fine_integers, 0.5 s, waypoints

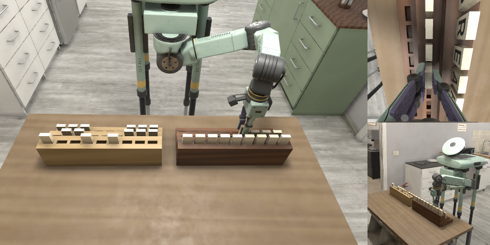R 592 255 118, 0 0 -100, 100 0 0, 11. Base. Camera 1135 -19 742, -67 8 -74, 4 100 7
59222,25498,11811,-22160,-22234,-12,1125,0,0,0

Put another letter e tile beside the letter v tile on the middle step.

59223,25495,10728,-22167,-22252,9,37,-6,-8,0
